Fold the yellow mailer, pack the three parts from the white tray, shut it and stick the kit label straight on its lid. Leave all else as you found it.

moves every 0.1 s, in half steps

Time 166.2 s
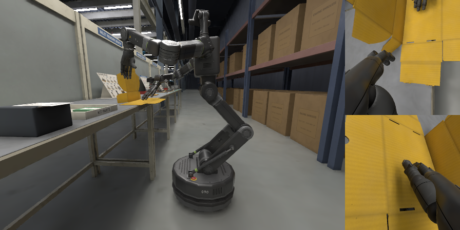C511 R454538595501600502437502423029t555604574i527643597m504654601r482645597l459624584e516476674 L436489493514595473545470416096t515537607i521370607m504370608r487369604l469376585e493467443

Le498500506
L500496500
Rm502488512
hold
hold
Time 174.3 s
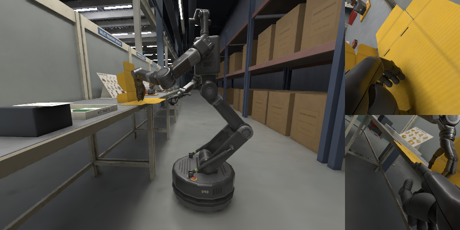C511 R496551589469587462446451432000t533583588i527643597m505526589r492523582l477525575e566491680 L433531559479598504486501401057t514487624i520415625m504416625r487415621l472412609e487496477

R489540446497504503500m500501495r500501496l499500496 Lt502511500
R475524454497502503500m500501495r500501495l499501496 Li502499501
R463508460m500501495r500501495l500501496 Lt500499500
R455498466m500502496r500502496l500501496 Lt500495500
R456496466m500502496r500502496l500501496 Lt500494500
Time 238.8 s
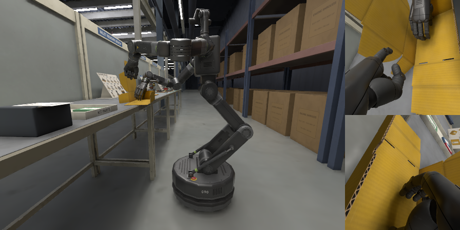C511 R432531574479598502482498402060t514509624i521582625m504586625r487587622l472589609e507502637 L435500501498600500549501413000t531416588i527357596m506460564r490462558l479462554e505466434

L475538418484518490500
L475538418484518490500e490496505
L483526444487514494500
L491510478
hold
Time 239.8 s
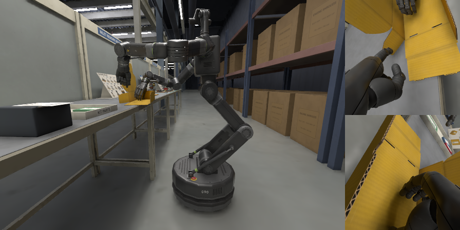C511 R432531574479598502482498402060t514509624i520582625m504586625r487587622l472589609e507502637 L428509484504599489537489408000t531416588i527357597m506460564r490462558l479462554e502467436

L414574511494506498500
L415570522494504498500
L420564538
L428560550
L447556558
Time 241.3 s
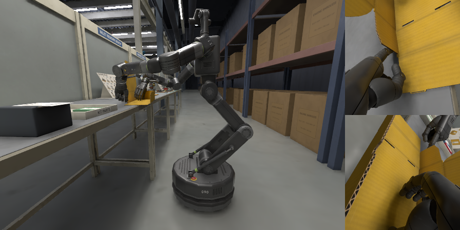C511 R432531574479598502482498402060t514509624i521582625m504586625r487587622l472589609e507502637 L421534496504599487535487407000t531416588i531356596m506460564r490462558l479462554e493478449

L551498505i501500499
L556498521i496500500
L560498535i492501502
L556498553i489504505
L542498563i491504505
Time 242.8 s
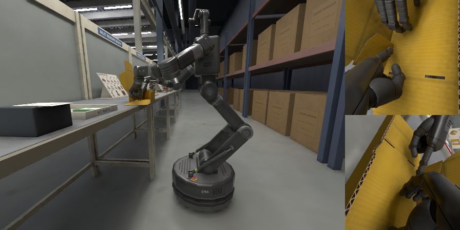C511 R432531574479598502482498402060t514509624i521582625m504586625r487587622l472589609e507502637 L437533528508599489562486423000t531416588i527355596m506460564r490462558l479462554e493484453

L562498447i488495493
L546498431i491496493
L521500418i500497495
L503494417i507500500
L492464430i509500501
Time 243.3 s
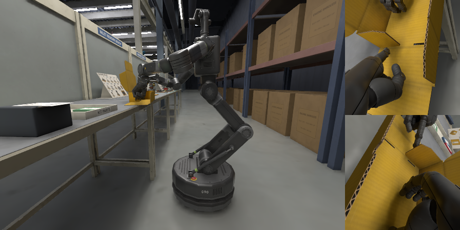C511 R432531574479598502482498402060t514509624i521582625m504586625r487587622l472589609e507502637 L445533511508599489564487424000t531416588i521353593m506460564r490462558l479462554e506478438

L492428449i506500500
L494406460i503500499
L499408466i501502502
L499438478i500503503
Li500502503
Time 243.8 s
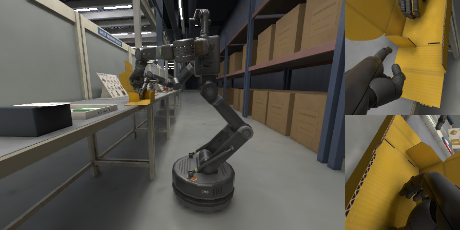C511 R432531574479598502482498402060t514509624i521582625m504586625r487587622l472589609e507502637 L445513500508599490564487424000t531416588i527355595m506460564r490462558l479462554e510468432

hold
hold
hold
L526492479491510495500
L556484458484522490500
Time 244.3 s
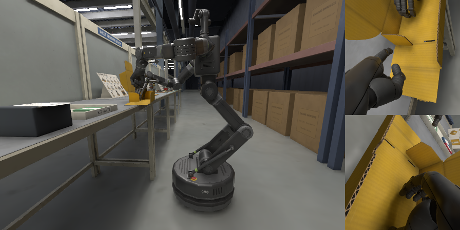C511 R432531574479598502482498402060t514509624i521582625m504586625r487587622l472589609e507502637 L448512497510598485560482422000t531416588i527356597m506460564r490462558l479462554e510467431

L571478446480530489500
L573480446481530487500
L573480446479530487500
L571486452481528487500
L554516478486522491500
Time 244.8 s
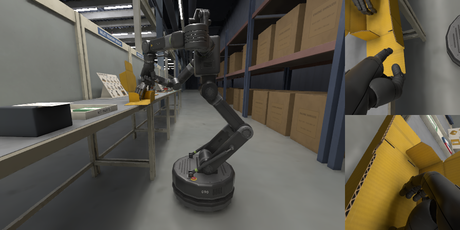C511 R432531574479598502482498402060t514509624i521582625m504586625r487587622l472589609e507502637 L467508483512594467536465414000t531416588i527356597m506460564r490462558l479462554e521456425

L533550509492514493500
L516578535495506496500
L503586547e468544521
L494570557
L483546558
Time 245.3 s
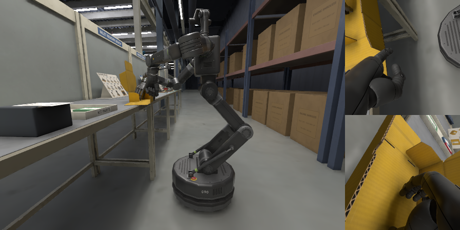C511 R432531574479598502482498402060t514509624i521582625m504586625r487587622l472589609e507502637 L470525492513592463532461414000t531416588i527356597m506460564r490462558l479462554e516464428

L468522538
L455504514
L443496506
L439494513
L437496530i499500500
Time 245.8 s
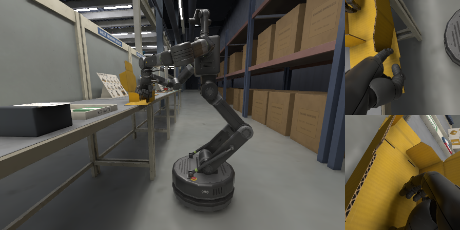C511 R432531574479598502482498402060t514509624i520582625m504586625r487587622l472589609e507502637 L459527497513592464532461413000t531416588i528357597m506460564r490462558l479462554e507471434

L439494543i498500499
L449496557i496498496
L463496568i496497495
L483498575i497495494
L500498576500500500500i499497497
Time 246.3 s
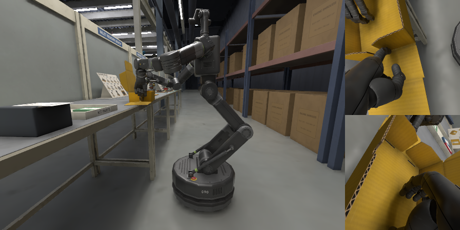C511 R432531574479598502482498402060t514509624i521582625m504586625r487587622l472589609e507502637 L449526513513592463532461414000t531416588i524355594m506460564r490462558l479462554e494478447

L518500572500500494500i502501502
L529500565500502487500i505504506
L538502551501510484500i508505506
L533502532501516484500i509505506
L498502499501508496500i508504503e496492499
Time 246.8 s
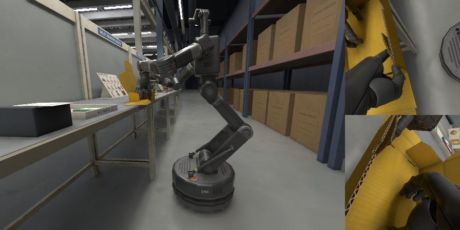C511 R432531574479598502482498402060t514509624i521582625m504586625r487587622l472589609e507502637 L456527526520591463522459412000t531417588i531359600m506460564r490462558l479462554e489481456

L462498468500496513500t500501499i503501500
L455498439498490518500t500501498i496495494
L469498424499490515500t500500499i489494494
L489500418i493494494
L501492420t500500501i498495494
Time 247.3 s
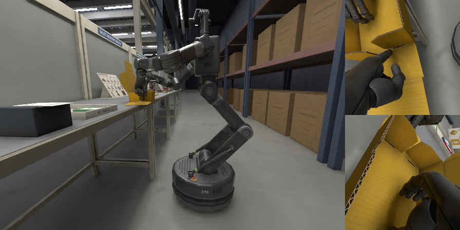C511 R432531574479598502482498402060t514509624i521582625m504586625r487587622l472589609e507502637 L449526509513592464532461413000t531417587i525357597m506460564r490462558l479462554e495477447

L505460436i502497496
L501426454i502498498
L497406465
L496408469i500502501
L498442482i500500499
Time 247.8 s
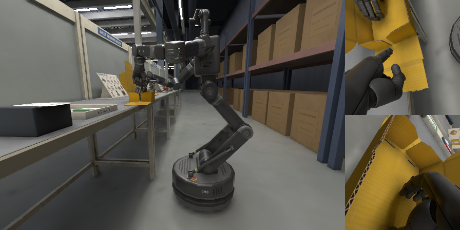C511 R432531574479598502482498402060t514509624i521582625m504586625r487587622l472589609e507502637 L450509498512592464532462413000t531417587i527356596m506460564r490462558l479462554e500468438

hold
L497498501i501497495
L497500501
hold
hold
Le502524507
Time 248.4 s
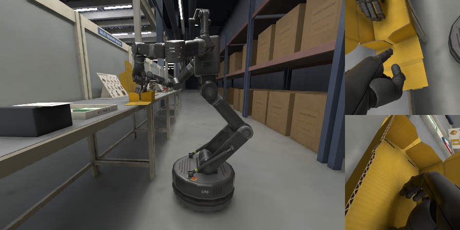C511 R432531574479598502482498402060t514509624i521582625m504586625r487587622l472589609e507502637 L450506497513592464532461413000t531417587i527356597m506460564r490462558l479462554e499467438

Le501544517
Le501554522
Le500552525
Le499554529
Le501554530
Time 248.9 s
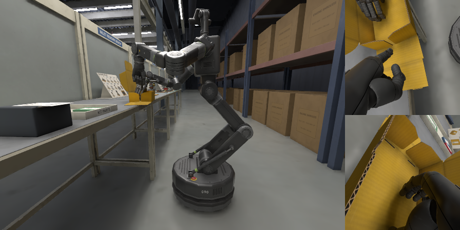C511 R432531574479598502482498402060t514509624i521582625m504586625r487587622l472589609e507502637 L450506497513592464532462413000t531417587i527356597m506460564r490462558l479462554e500479444

Le498554537
Le497554541
L503506497502498501500e511544525
L526522479515496507500
L544536462526494511500
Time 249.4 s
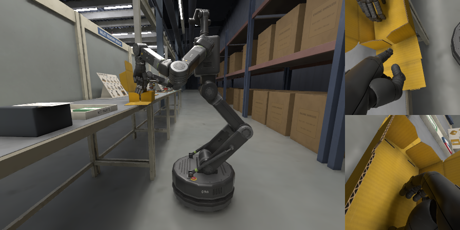C511 R432531574479598502482498402060t515509624i521582625m504586625r487587622l472589609e507502637 L453509495511595470535469412000t531417587i527356597m506460564r490462558l479462554e504491448

L556542453532494513500
L555542455532494513500e638496434
L552542458530496512500
L551542460530496512500
L552544458532494513500
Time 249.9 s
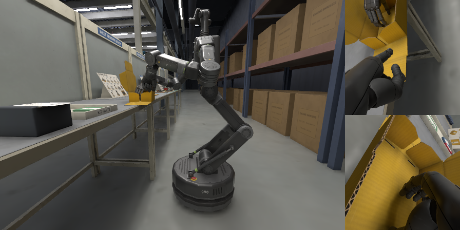C511 R432531574479598502482498402060t514509624i520582625m504586625r487587622l472589609e507502637 L467520485499600498541499409000t531417587i527356597m506460564r490462558l479462554e538493435

L553548456532492513500
L541560467532490513500
L522572484529490514500
L510582495529490514500
L506584500529490514500
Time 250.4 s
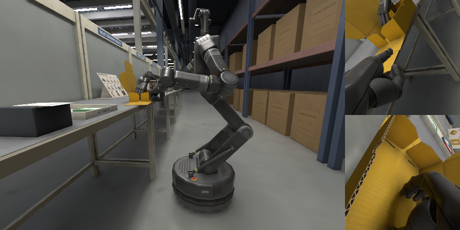C511 R432531574479598502482498402060t514509624i520582625m504586625r487587622l472589609e507502637 L474537480485595526546530416000t531417587i527356597m506460564r490462558l479462554e564505447

L501582504527490513500
L496580507525492515500
L486574510521494513500
L478566514518498510500
L463542515511500506500
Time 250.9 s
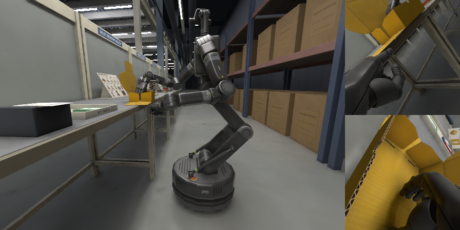C511 R432531574479598502482498402060t514509624i520582625m504586625r487587622l472589609e507502637 L471556482473586543546551427000t531417587i527356597m506460564r490462558l479462554e565515461

L451514515
L442500514
L445496513
L461486510
L475472504
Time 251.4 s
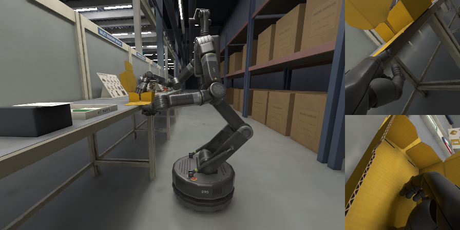C511 R432531574479598502482498402060t514509624i521582625m504586625r487587622l472589609e507502637 L460555485473586544546551427000t531417587i527356597m506460564r490462558l479462554e554517462

L486460504500504500500
L491452503500508500500
L487444506500514500500i500496494
L480438508500518500500
L465434518502526501500
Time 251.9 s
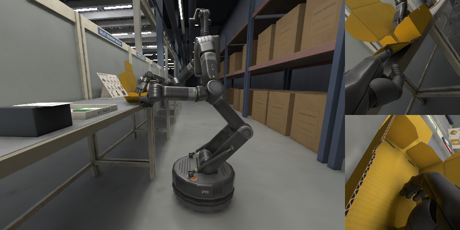C511 R432531574479598502482498402060t514509624i520582625m504586625r487587622l472589609e507502637 L456541486477586546537551422000t531417587i527356597m506460564r490462558l479462554e549515457

L451430526504534501500i499495494
L443432538508536503500
L440438545508536501500i499496494
L442446554508534501500i500496494
L444450561508532501500i500499497
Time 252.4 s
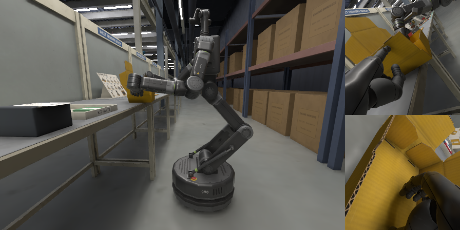C511 R432531574479598502482498402060t514509624i521582625m504586625r487587622l472589609e507502637 L443525497492582556511557418000t531417587i527351590m506460564r490462558l479462554e523509455

L456462569508524501500i501502502
L466472571506516500500i501506507
L474478571504510499500i501509511
L477480568504508499500i500507509
L486486548i498505506
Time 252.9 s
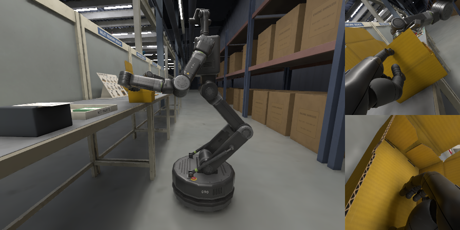C511 R432531574479598502482498402060t514509624i521582625m504586625r487587622l472589609e507502637 L436519514500579561500561421000t531417587i528360601m506460564r490462558l479462554e508507465

Li497503503
Li496498499
L498502499500500500500i496495495
L497500501i498492490
Li500496494
Li503496494
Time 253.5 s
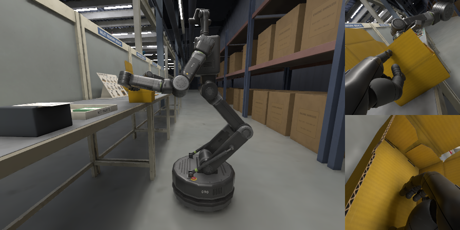C511 R432531574479598502482498402060t514509624i521582625m504586625r487587622l472589609e507502637 L436518515500579561500561421000t531417587i523357598m506460564r490462558l479462554e507508466

Lt500501501i504498497
Lt499513518i501505506m500501511r500502504l500500501
Lt494545536i498515514m499492537r500504522l502504512
Lt489578536i496531523m499464556r498478556l500497537
Lt486580519m500441548r495441559l496466552
Lt489555502i498517509m501448525r498430538l487438538
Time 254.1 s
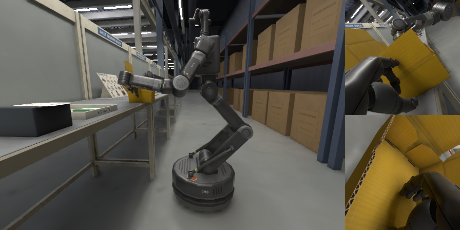C511 R432531574479598502482498402060t514509624i521582625m504586625r487587622l472589609e507502637 L436518515500579561500561421062t522485628i522385620m507431620r488446613l478460592e507508466

Lt493527495i499510504r499450509l493438512
Li499507503m499483500l501466496
Lt499504499r500493498l502486493
Ll501493496
Li500498500
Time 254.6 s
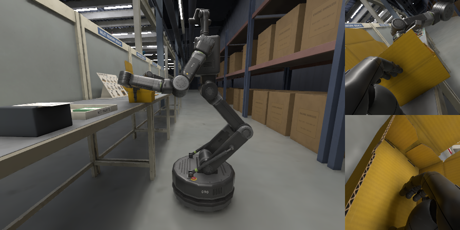C511 R432531574479598502482498402060t514509624i521582625m504586625r487587622l472589609e507502637 L436518515500579561500561421096t515512623i521397625m504396626r487395622l472401605e507508466

Li500497499m499497500l500495497
hold
L499498502t500493502i500503501m500502500r500505500l500504502
L502486507t500487502i500509501m500509500r500510500
L506474513502500501500t500486501i500512501m500511500r500513500l499505503
